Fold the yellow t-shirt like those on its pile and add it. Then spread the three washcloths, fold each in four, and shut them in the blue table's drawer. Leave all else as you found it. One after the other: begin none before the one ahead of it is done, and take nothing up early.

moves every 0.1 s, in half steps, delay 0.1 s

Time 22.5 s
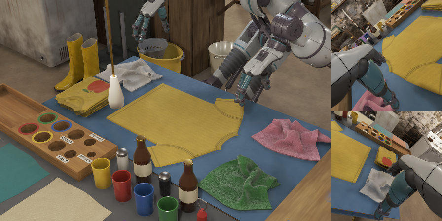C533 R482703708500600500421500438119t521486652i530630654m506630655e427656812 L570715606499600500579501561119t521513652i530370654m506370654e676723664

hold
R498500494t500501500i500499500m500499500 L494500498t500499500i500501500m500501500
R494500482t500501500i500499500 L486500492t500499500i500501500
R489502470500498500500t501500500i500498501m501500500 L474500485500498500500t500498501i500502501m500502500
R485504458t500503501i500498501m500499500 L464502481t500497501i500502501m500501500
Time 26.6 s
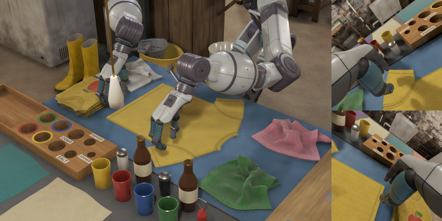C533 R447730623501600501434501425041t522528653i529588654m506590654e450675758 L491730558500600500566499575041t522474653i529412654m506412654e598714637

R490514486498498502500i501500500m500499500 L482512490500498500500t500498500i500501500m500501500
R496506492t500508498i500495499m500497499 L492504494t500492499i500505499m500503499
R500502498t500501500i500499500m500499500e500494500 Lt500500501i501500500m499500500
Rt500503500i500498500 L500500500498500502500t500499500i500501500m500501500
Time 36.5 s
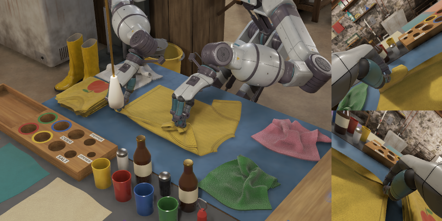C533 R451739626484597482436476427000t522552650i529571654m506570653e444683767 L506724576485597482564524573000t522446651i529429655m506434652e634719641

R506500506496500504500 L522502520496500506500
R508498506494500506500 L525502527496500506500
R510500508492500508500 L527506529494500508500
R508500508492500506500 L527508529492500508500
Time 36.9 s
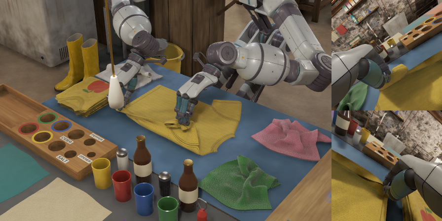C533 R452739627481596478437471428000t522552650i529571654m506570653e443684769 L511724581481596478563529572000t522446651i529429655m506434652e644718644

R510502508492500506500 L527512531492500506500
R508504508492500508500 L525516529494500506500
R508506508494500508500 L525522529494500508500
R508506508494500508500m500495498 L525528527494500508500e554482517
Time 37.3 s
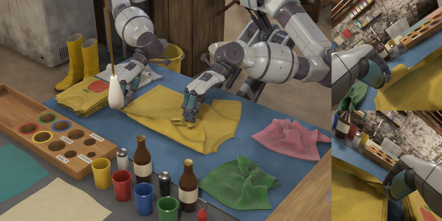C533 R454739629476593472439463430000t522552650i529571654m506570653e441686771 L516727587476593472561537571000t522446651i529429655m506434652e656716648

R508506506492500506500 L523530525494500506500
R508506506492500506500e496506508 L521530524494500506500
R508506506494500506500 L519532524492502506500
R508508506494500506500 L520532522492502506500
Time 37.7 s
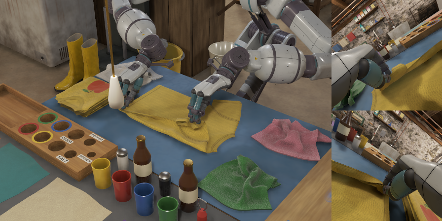C533 R455740630472590467441457432000t522552650i529571654m506570653e441688773 L521733593471590467559544568000t522446651i529429655m506434652e665713652

R508510506494500506500 L518532518494500506500
R508510506494500506500 L514530516496500506500
R506510504496500504500 L510526512496500504500
R504508502498500504500 L508518510
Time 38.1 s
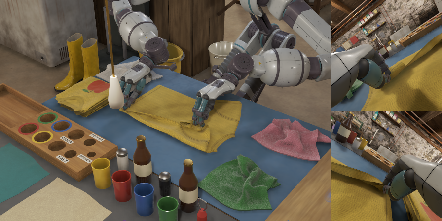C533 R457742631468587463443451434000t522552650i529571654m506570653e440691774 L524739596467587463557549566000t522446651i529429655m506434652e670717657

R502504502 L504510504
hold
L500502500500498500500
hold
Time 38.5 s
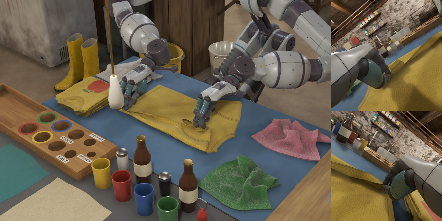C533 R457743632467587462444450434000t522552650i529571654m506570653e440691774 L525741597467587463557550565000t522446651i529429655m506434652e671719658

hold
hold
R500498500502500496500t502516494i500484494 L500500502502502498500
R502498502506500494500t502515495i500485495 L502498502506502494500t501489496i500513495m500501500
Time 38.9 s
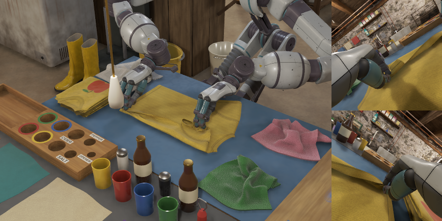C533 R457743632467587463443450434000t522552650i529571654m506570653e440691774 L525741597467587463557550566000t522446651i529429655m506434652e671718658

R502498502508500492500t501509497i500489496m500497499 L502496502508500492500t500502500i500504498m499496501
R502496502508500492500t500498501i500497499m500501501e500484498 L502496502508500492500t499509502i501500499m499495502
R502496502506500492500t499489502i500504500m500505501 L502500502508500492500t499514502i500495500m500491502
R504496502506500492500i500503500m500504501 L504496502508500492500t500511503i500496501m500496502
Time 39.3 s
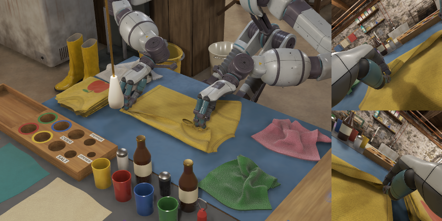C533 R458742632472590468441457432000t522550651i530570654m506571654e440688773 L525741598472590468559543568001t522451652i530430654m506430653e670712655

R504498504508500492500t500488502i500508501m500506501 L504498504508500492500t500508501i500495501m500495501
R502496502508500494500t500496501i500503500m500502500 L502498504508500494500t500502500i500498500m500498500
R502498502508500494500t500495500i500505500m500504500 L502498502506500494500t500503500i500496500m500495500
R502498502508500492500t500499500i500501500m500501500 L502496502506500492500t500499500i500499500m500499500
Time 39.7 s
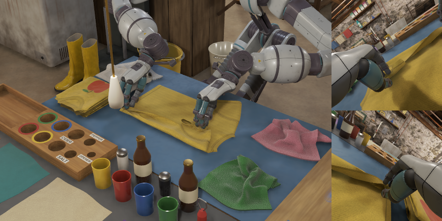C533 R459742633477593473439464429017t521539653i530576654m506576654e441687773 L526741599476593473561536570016t521460653i530424655m506424655e669709653

R502496502508500492500t500496500i500504500m500505500 L502498502508500492500t500503500i500497500m500497500
R502496502508500492500t500498500i500502500m500502500e500484496 L502496502508500492500t500501500i500499500m500499500
R502496502506500492500t500495500i500505500m500505500 L502498502508500492500t500505500i500496500m500496500
R504496502506500492500t500498500i500502500m500502500 L502498502508500492500t500501500i500499500m500499500
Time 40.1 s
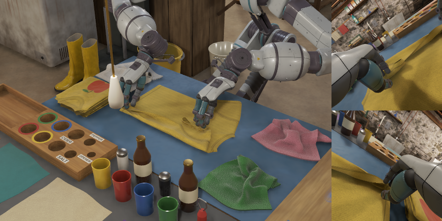C533 R459741634482596479437472427024t521536653i530580654m506580654e441685772 L527740600482596478563529572021t521462653i530422655m506421655e667707651

R502496502508500494500t500496500i500504500m500505500 L500498502508500494500t500504500i500496500m500497500
R502498502508500494500t500494500i500506500m500506500 L500498502508500494500t500506500i500494500m500494500
Lt500508500i500492500m500492500
hold
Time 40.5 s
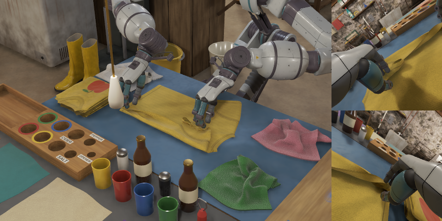C533 R460741635486598484436479426035t521530653i530586654m506586654e441684771 L527740600486598484564522574032t521468653i530416655m506416655e665707650

R500498502
hold
R500500500
hold
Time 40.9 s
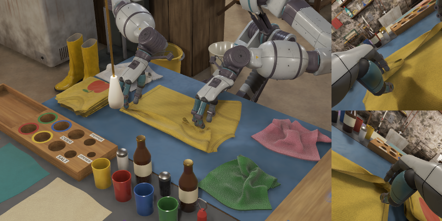C533 R460741635486598484436479426039t521528653i530588654m506588654e441684771 L527740600486598484564521574040t521472653i530412655m506412655e665707650

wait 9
R498502500504500496500 L500502500502500496500
R498502500508500492500 L500504498506500492500
R498504500510500490500 L500504496510500490500
R498506500512500488500 L500504498514500488500
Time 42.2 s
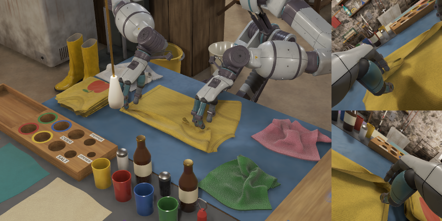C533 R460741635490599488435484425039t521528653i530588654m506588654e442683770 L527741600489599487565517574040t521472653i530412655m506412655e662709649

R498504502514500486500e508492484 L500504500516500486500
R500504502516500486500 L500502500516500486500
R504502506512500488500 L504502504512500488500
R508504510508500492500 L510502510508500490500
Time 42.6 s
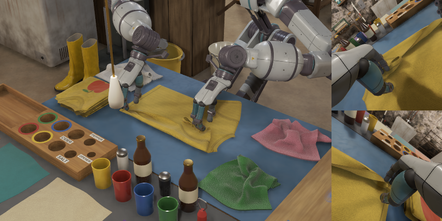C533 R460742636499600499435498424039t521528653i530588654m506588654e443682768 L528741601498600499566502575040t521472653i530412655m506411655e656711646

R512500516506500496500 L518502518506500492500
R518500520506500496500 L523500525504500496500
R520500522e494494508 L525502529504500496500
R520500522502500498500e494492510 L523502527i500501500e528468503
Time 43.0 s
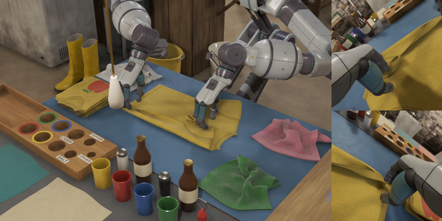C533 R463743640503600503434504425039t521528653i530588654m506588654e442682769 L532741605503600502566496575041t521472653i530411655m506411655e659708647

R518500520502500498500 L521500524
R518500520 L523500525
R518498522 L524500523
R518496522500500500500 L522498520
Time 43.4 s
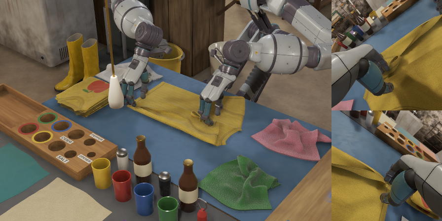C533 R467742645503600504434505425039t521528653i530588654m506588654e440681772 L536741611504600503566495575041t521472653i530411655m506411655e666699648

R518492518498500502500 L520492520500500502500i500501499m500501499
R518488518 L518488518
R518482518498500502500 L518482518498500502500
R514478516498500502500e494482510 L516480516498500502500m500499501
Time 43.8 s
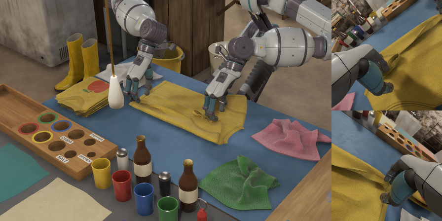C533 R471740649502600502434503425039t521528653i530588654m506588654e439681775 L540739615503600503566496575040t521472653i530413654m506412654e672684649

R514476514498500502500 L514476516498500502500i500499501m500499501
R514474514498500502500 L512478514498500504500
R510478510 L510482510
R506484508 L508484506
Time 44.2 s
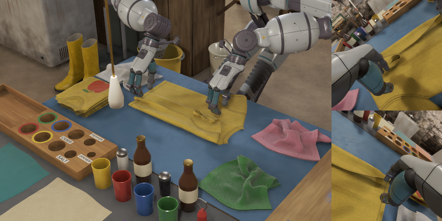C533 R474735652501600500434501425039t521528653i530588654m506588654e438677776 L543735618501600500566500575041t521472653i530411655m506411655e674659651

R504492502500500500500
L500498500
hold
hold
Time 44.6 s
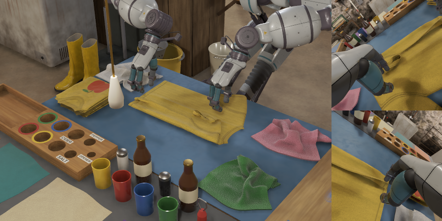C533 R474733653500600500434500425039t521528653i530588654m506588654e438677777 L544733619500600500566500575041t521472653i530411655m506411655e674657652

R496498496t500501500i500499500m500499500 L496496494t500499500i500501500m500501500
R492496490t501504500 L492494488t500498500i500503500m500502500
R488496484t501512498i500494499m500496499 L488494482t500497500m500501500
R486496482t500502500i500498500m500497500 L485494476t501491498i500506499m500503499e498610488
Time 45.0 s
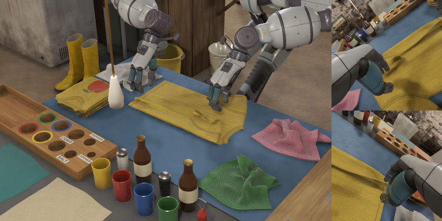C533 R473733651501600500434500425036t521530653i530587654m506587654e438677776 L543732618500600500566500575038t521471653i530413655m506413655e674663651

R486494480500500502500t500502500i500497500m500496500 L483496472t500497500i500503500m500503500e486652488
R486496478t500500501i500498501m500496501e508490486 L481496472t500496500i500505500m500505500e478642490
R488496478i500497500m500496500 L481496474498498500500i500504500m500504500e468604491
R486496480t500503500i500496500m500495500 L480498478t500497500i500505500m500505500e470574493
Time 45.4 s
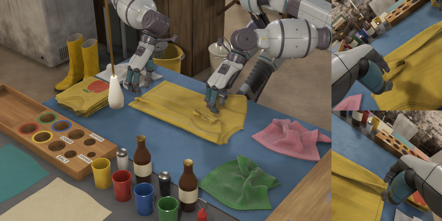C533 R470732647500600500434500425028t522535653i530583655m506582655e440675773 L539731611500600501566499575028t522466653i530418655m506417655e670690648

R486500482t500503500i500495500m500495500 L480498478498500500500t500497500i500504500m500505500e470556493
R488500482t500503500m500495500 L483500476t500496500i500505500m500505500
R490506482500500500500t500503500i500496500m500495500 L483506476t500496500i500504500m500505500
R488508480t500503500i500495500m500495500 L483510474500500498500t500496500i500505500m500505500
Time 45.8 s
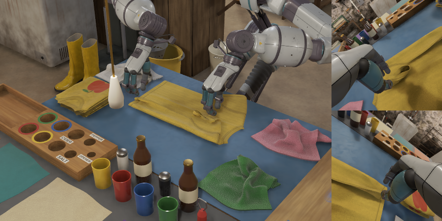C533 R468732643500600500434500425019t522538653i530578655m506576655e441676770 L535731606500600500565500576018t522462653i530424655m506423654e663701647

R490518482502500498500t499503500i500495500m500496500 L485518476502500498500t500496500i500504500m500505500
R492526486t499503500i500495500m500497500 L488526482t500496500
R496532492t500504500 L492528490t500499500m500501500
R498532498t500504500 L498530498t500494498i500505498m500502499
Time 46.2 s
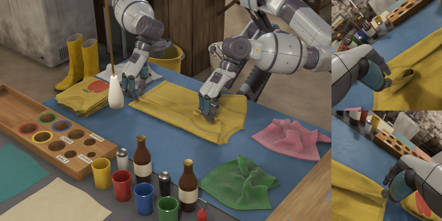C533 R466735639501600502434502425011t521541653i530573655m506572655e443678768 L533735602501600501565498576010t522458653i530428655m506428654e659706646

R500528502t501504499i500497499m500498499e500510500 L500528502t499500500i501500500m500501500
R500524502t500500501i500499500m500500499 L500522500t500499500i500501500
R500514500t500501500i500499500m500499500 L500512500t500495499i500503499m500502499
Rt500506499i500497499m500498500 Lt501489496i499508497m500504498
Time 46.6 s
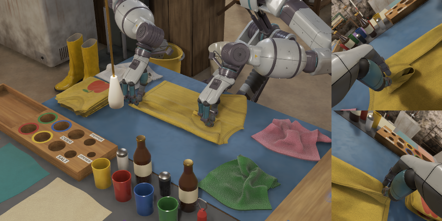C533 R466742639501600502434502425005t522544653i530570654m506570654e443681768 L532741601501600501565499576006t522456653i530430654m506429654e660708647

Rt500501500i500501500m500501501 Lt500501501i500498501m500499501
Li500495502m500498501
hold
Lm500499500
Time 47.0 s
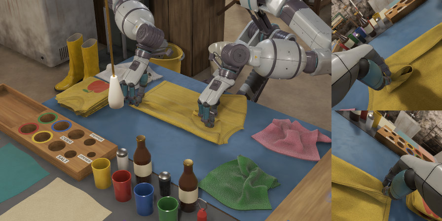C533 R466742639501600501434502425004t522546653i530570654m506571655e443681768 L532741602501600501565499576005t522455653i530430655m506429654e660708647

R500502500t500499500 L500502500
R500504500 L500504500
R500504500
R500504500 L500502500
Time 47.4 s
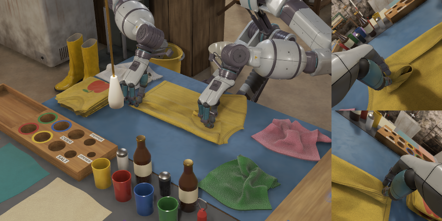C533 R466743639501600501434502425005t521545653i530571654m506571655e443681768 L532741602501600501565499576006t521456653i530429655m506429654e660708647

L500502500
R500504500 L500504500
hold
R500504500
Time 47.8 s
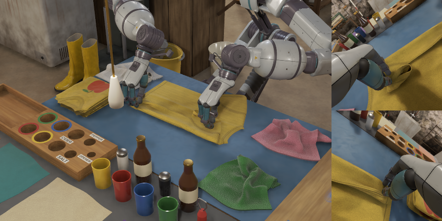C533 R466743639501600501434502425005t521545653i530571654m506571655e443682768 L532742602501600501565499576006t522455653i530429655m506429654e660708647

L500502500
R500504500
hold
R500504500
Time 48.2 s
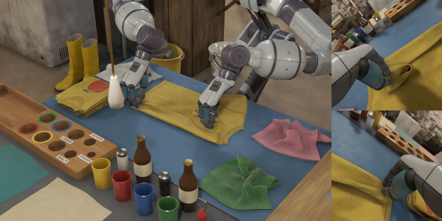C533 R466744639501600501434501425005t521545653i530571654m506571655e443682768 L532742602501600501565499576006t522455653i530429655m506429654e660708647

Lt499500500
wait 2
L500502500502500498500t500501500
L500502498504500496500
R500502500500500498500 L498502498506500494500
R500504500502500498500i501500501 L498502498506500494500
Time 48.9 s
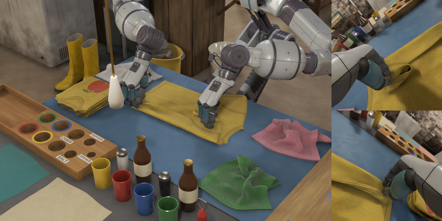C533 R466744639501600501434502425005t521545653i530571654m506571655e443682768 L532742602503600503565496576006t521455653i530429655m506429654e658709646

R498504500 L498502496506500494500
Rt500499501 L498502498508500492500t500501500
R500502500t500497501i500502500m500502500 L500502500t500504500i500497500m500498500
L502504502500500500500m500497500
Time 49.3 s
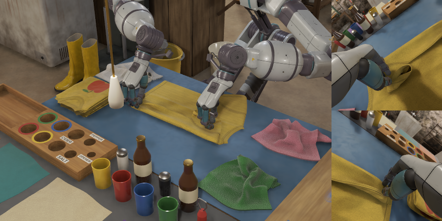C533 R466744639501600502434503425005t521545653i530570655m506571655e443682768 L532742602507599509565489575006t521456653i530429655m506429654e654711645

R502504502t500496500i499504500m500503500 L504502504t500505500i500495500m500496500
R504504504t500495500i499505500m500504500 L506502504498500502500t500505500i500494500m500495501
R504502504 L504502504498500502500t500505500i500494500m500495501
Rt500494500i500505500m500505500 L504502504498500502500t500506500i500493499m500494500
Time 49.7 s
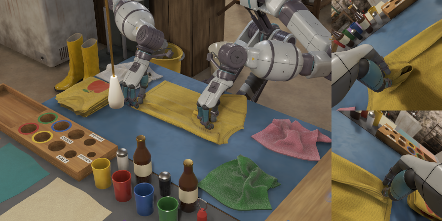C533 R466744640501600502434503425011t521542653i529574655m506574654e443683768 L533742602506600507565490575016t521461653i530424654m506424654e656710646

R502504502t500494500i500504500 L504504504498500502500t501506500i500494500m500494500
R504504504498500500500t500493500i500505500m499505501 L504504504498500502500t501507500i500493500m500493500
Rt500493500i500505500m499505501 L504502504498500502500t500507500i500493500m500492500
R502502502t500493500i501505500m500506501 L504502504t500506500i500493500m500492500
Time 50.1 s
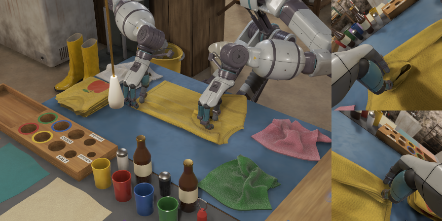C533 R467744640501600502434502425019t521538653i529578654m506578654e443683769 L534742603505600506565492575027t522466653i530419654m506419654e658708646

R502504502t500492500i501504500m500507501 L504502502498500502500t500507501i500492501m500491501
R502504502i500501500 L504502502t500503501i500493501m500495501
R504502502t500493501i500501500m500508501 L504504504t500502500m500496501
R504502502 L504504504t500499499i500499500m500499500
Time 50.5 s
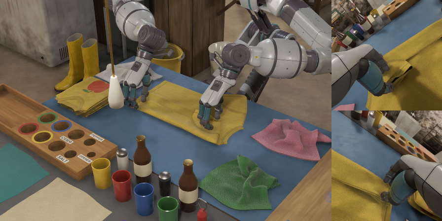C533 R468744641501600501434502425031t521531652i530583654m506583654e442683769 L535742604504600504565494576043t522473653i530410654m506410654e661706647

R502504502t501494500i500502500m500508500 L504504504500500500500t500501500
R502504502500500502500t501496500m500506501 L504504504
R502504504t501494500i500503500m500507501 L504502504500500500500t500504500i500498500m500497500
R502502504 L504504504t500503500m500497501
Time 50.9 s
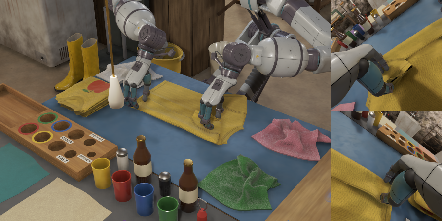C533 R468744642501600501434501425038t521528653i530585654m506587654e442683769 L535742605504600504565495576044t522474653i530409654m506410654e662705647

R502502502t500494501i500503500m500507501 L504504504500500502500t500504500i500497501m500496501
R502504502t500496501 L504502504t500503501i500496501m500495501
R502504502t500495501i500503500m500507501 L504504504t500503500i500496500m500495500
R502504502 L504504504t500504500i500495500m500494500
